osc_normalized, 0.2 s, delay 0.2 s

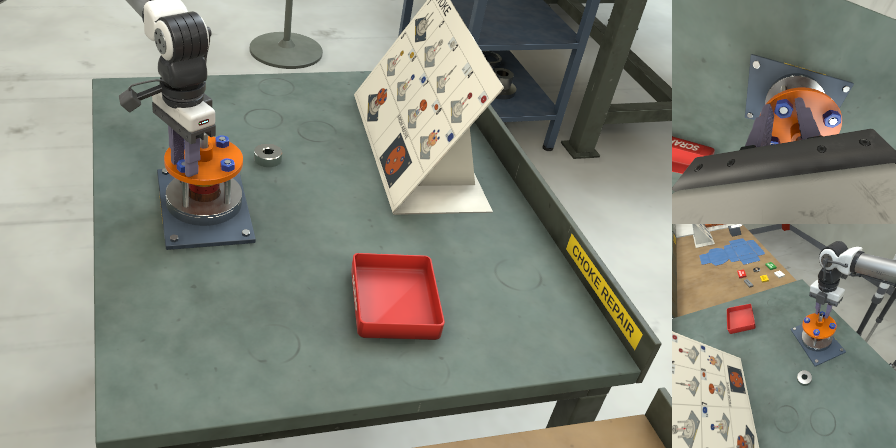R 632 -150 123, 0 0 -100, -28 96 0, 31. Base. Camera 327 -1217 896, 38 68 -62, 90 -42 10

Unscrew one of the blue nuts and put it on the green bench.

[0.000, 0.000, 0.000, -0.004, -0.002, -0.691, 0.43, 0.000, 0.000, 0.000]
